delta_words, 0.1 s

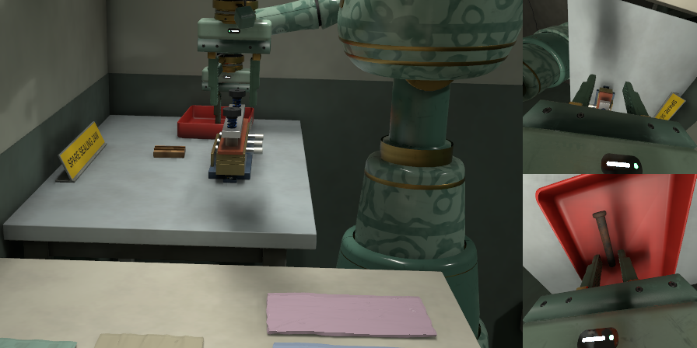R -67 383 1782, -1 100 2, -100 -1 7, 30. L -37 231 1257, 0 100 0, -100 0 3, 50. Base. Camera 1202, 1 27 96, 100 -3 0

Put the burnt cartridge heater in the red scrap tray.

R right 0 L right 0
